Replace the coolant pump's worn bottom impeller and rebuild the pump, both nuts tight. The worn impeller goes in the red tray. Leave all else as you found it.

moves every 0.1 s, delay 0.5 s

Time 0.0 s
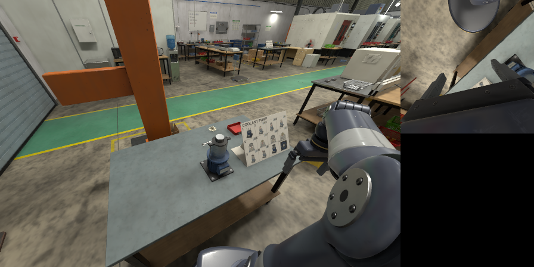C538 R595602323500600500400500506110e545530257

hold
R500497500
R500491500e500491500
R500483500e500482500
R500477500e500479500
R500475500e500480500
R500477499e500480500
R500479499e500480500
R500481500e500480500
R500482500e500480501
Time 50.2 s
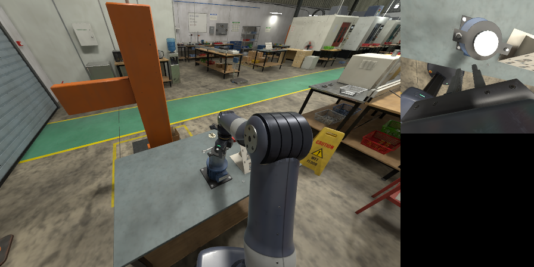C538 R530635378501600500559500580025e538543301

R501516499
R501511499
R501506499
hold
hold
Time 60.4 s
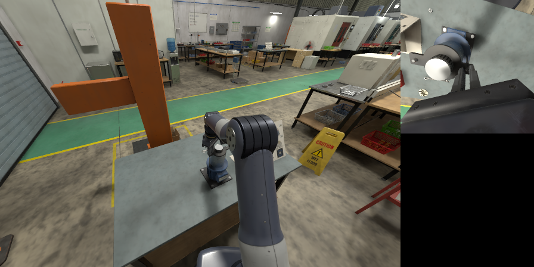C538 R517643387500600500454500411012e532551311

R501500499500443499500
R501500499500443499500
R501500499500446500500
R501500499500467500500
R501500499500489500500
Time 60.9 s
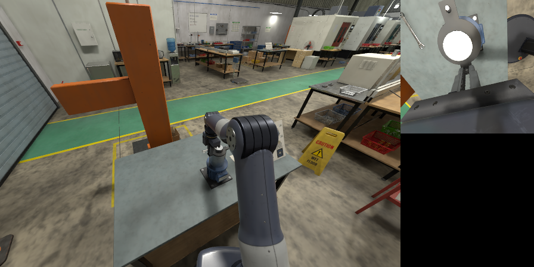C538 R517643387500600500557500418012e532551311

R501500499500498500500
hold
R501500499500500500510
R501500499500500500509
hold
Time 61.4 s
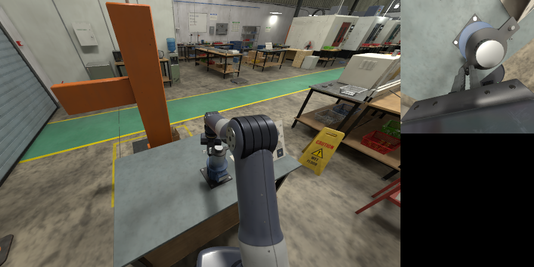C538 R517643387500600500600500497012e532551311

hold
R500499499500504500500
R500499499500525500500
R501499499500547500500
R501499499501556500500
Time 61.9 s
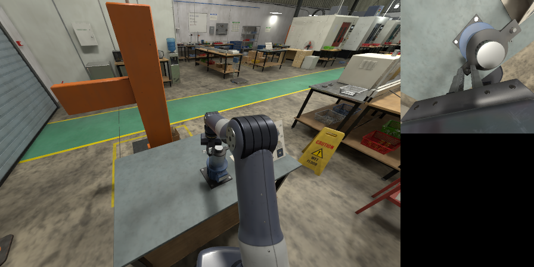C538 R517643387500600500600500499021e532551311

R501499499501558500500
R500499499500558501500
R501499499500557501500
R501499499500558500500
R501499499500557500500
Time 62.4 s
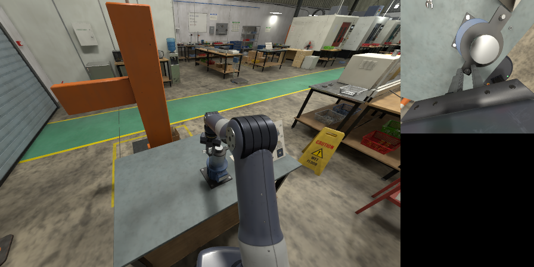C538 R517643387500600500593500462021e532551311

R500499499500558500500
R501499499500559500500
R501499499500558500500
R501500499500558500500
R500500499500558500500
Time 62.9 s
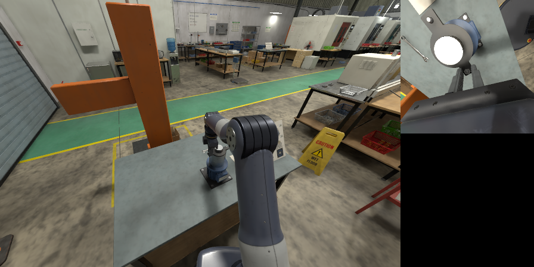C538 R517643387500600500508500400021e532551311

R500499499501558501500
R501499499501558501500
R501499499500558500500
R501499499500558500500
R501499499500557500500
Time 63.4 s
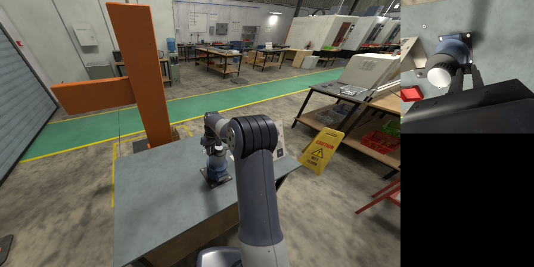C538 R517643387501600500415500448021e532551311

R501499499500558501500
R500499499501557501500
R501499498500557500500
R501499499500558500500
R501500500500559500500
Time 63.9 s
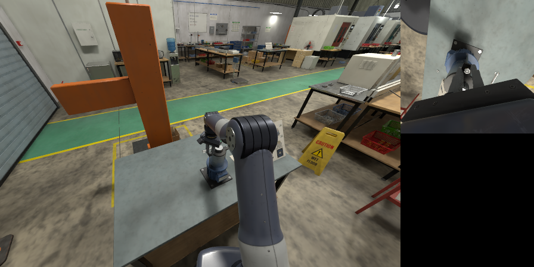C538 R517643387501600500416500554021e532551311

R500500499500557500500
R500499498501557500500
R501499499501555500500
R501499499500534500500
R501499499500512500500
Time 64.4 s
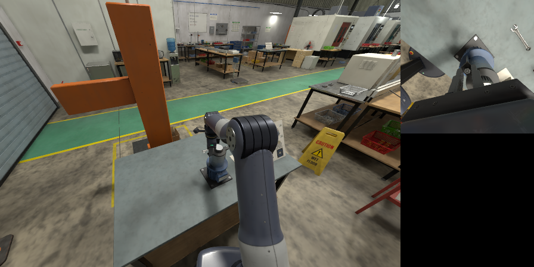C538 R517643387500600500510500599021e532551311

hold
hold
R500499499500500500479
hold
hold
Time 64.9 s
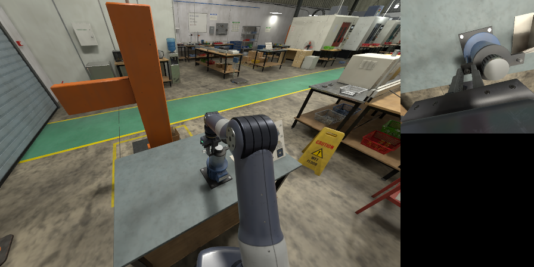C538 R517643387500600500585499552021e532551311

hold
R501499499500496500500
R501499499500475500500
R501499499500453500500
R501499499500445500500
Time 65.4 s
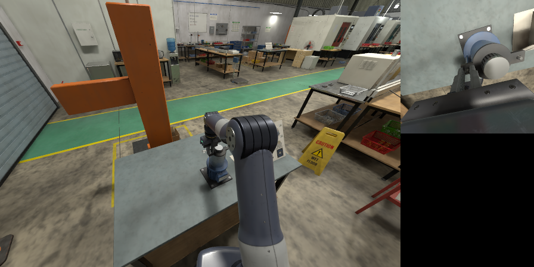C538 R517643387501600500587499548015e532551311

R501499499500442500500
R501499499500442500500
R501499499500441500500
R501499499500443500500
R501499499500443500500
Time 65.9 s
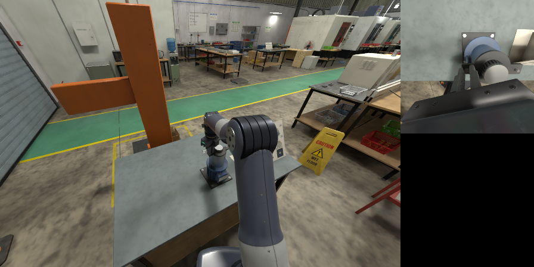C538 R517643387501600500564499577014e532551310

R501499499500443500500
R501499499500441499500
R501499499500442499500
R501499499500442500500
R501499499500442500500
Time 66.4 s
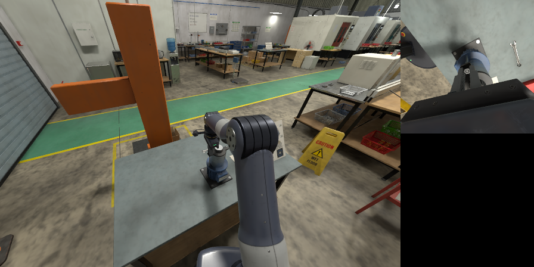C538 R517643387500600501470500595014e532550310

R501499499500441499500
R501499499500442499500
R501499499500442500500
R501499499500441500500
R501499499500442499500
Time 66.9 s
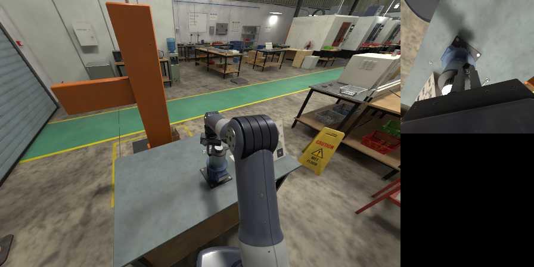C538 R517643387500600500400500506014e532550310

R501499499500441499500
R501499499500442500500
R501499499500442500500
R501499499500441500500
R501499499500442500500
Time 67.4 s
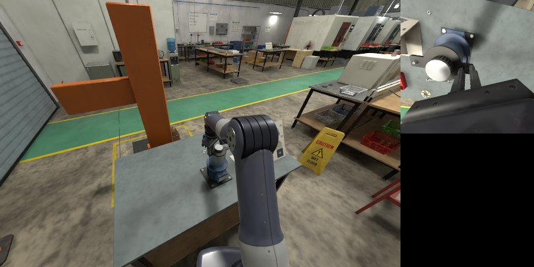C538 R517643387500600500441500419014e532551310

R501499499500442500500
R501499499500442500500
R501499499500446500500
R501499499500467500500
R501499499500489500500
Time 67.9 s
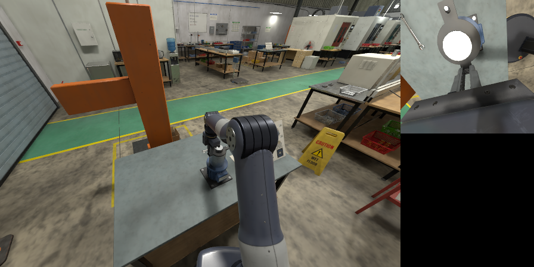C538 R517643387500600500556500417014e532551311

hold
hold
R501499499500501500510
R501499499500501500507
hold
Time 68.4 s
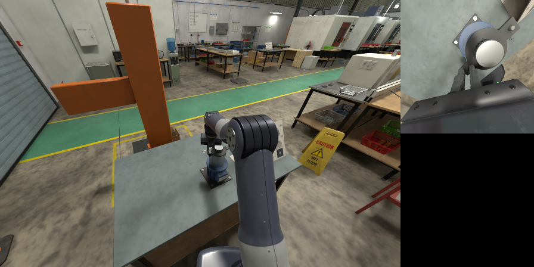C538 R517643387500600500600500495014e532551311

hold
R500500499501504500500
R500500499501524500500
R501499499500546500500
R501499499500556500500
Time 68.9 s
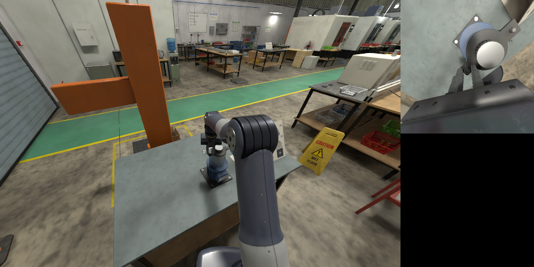C538 R517643387500600500600500498021e532551311

R501499499500559500500
R500499499500557500500
R501499499500558500500
R501499499500558501500
R501499499500557501500
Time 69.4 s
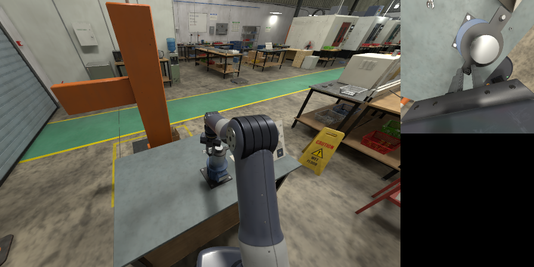C538 R517643387500600500593500463021e532550310

R501499499500559500500
R500499499500558500500
R500499499500558500500
R501499499500558500500
R501500499500558500500
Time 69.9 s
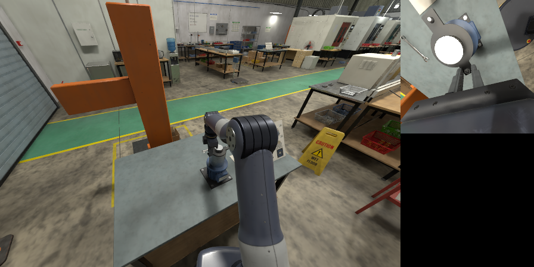C538 R517643387500600500509500400021e532551310

R501500499500558500500
R501499499500559500500
R501499499501558500500
R500499499501558500500
R500499498500559501500
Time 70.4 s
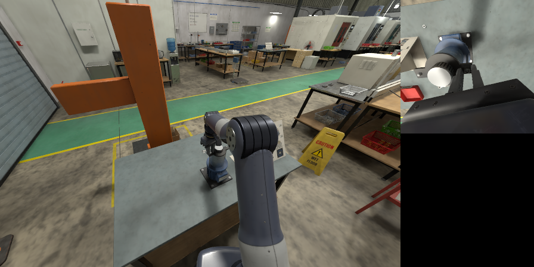C538 R517643387500600500415500448021e532551311

R501499499500558501500
R501499499500558500500
R501499499500558500500
R501499499501557500500
R501499499501558500500
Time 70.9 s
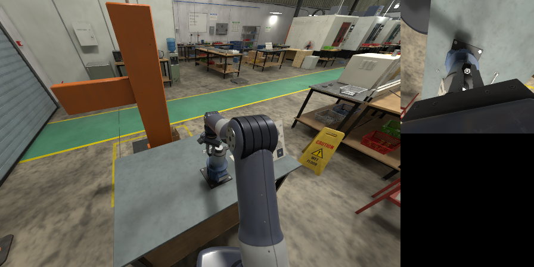C538 R517643387501600500415500553021e532551311

R500499499500559500500
R500500499500557501500
R501500499500553500500
R501499499500534500500
hold
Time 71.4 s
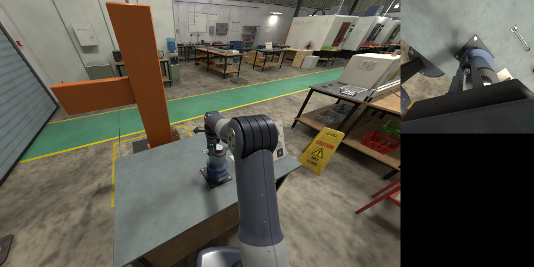C538 R517643387500600500509500600021e532551310

hold
R501499499500500500500
hold
R501499499501500500479
hold
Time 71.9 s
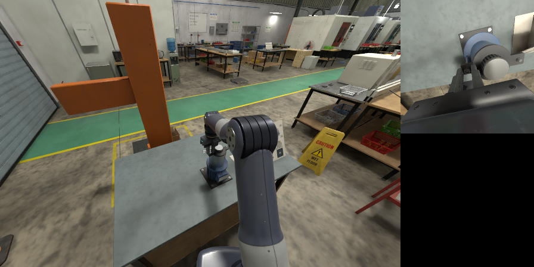C538 R517643387500600500585500552021e532551311

R500499499500500500500
R501499499
R501499499500496500500
R501499499500475500500
R501499499500453500500
R501499499500445500500
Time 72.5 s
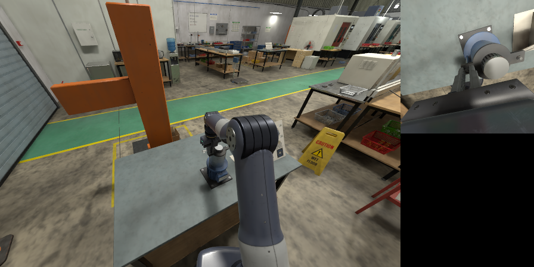C538 R517643387500600501587500549013e532550310

R501499499500442500500
R501499499500442500500
R501499499500443500500
R501499499500442500500
R501499499500442500500
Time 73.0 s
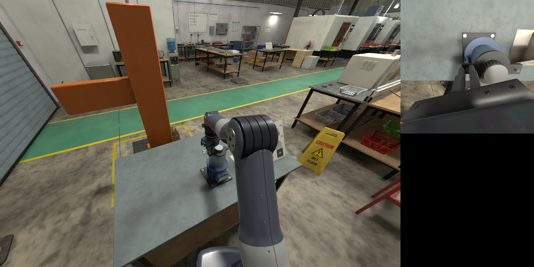C538 R517643387500600500564500577012e532551310

R501499499500442500500
R501499499500442500500
R501499499500442500500
R501499499500442500500
R501499499500441500500
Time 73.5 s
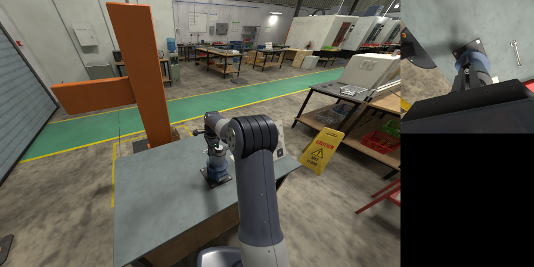C538 R517643387500600500460500592012e532551310

R501499499500442499500
R501499499500443499500
R501499499500442500500
R501499499500442500500
R501499499500442500500
